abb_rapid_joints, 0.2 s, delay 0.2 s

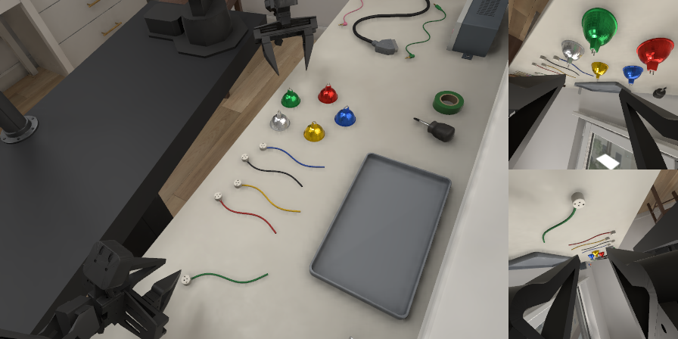R joints 31 19 135 -69 -44 32, 327 -156 840, 12 83 -55, -98 18 5, 33. L joints -14 7 153 -87 -49 25, 340 380 845, 43 -68 -60, 85 53 0, 66. Camera 602 -264 1366, -34 51 -79, 90 41 -12
T_ROB_R: MoveAbsJ [31.0,19.3,135.5,-69.5,-43.6,32.1], vmax, fine, tool0;
T_ROB_R: g_MoveTo 33.0;
T_ROB_L: MoveAbsJ [-13.7,7.4,152.9,-87.4,-49.2,24.8], vmax, fine, tool0;
T_ROB_L: g_MoveTo 66.0;

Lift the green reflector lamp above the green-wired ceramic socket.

T_ROB_R: MoveAbsJ [29.6,22.4,135.1,-70.5,-46.0,26.1], vmax, fine, tool0;
T_ROB_L: MoveAbsJ [-16.4,11.1,152.8,-88.8,-51.3,20.1], vmax, fine, tool0;
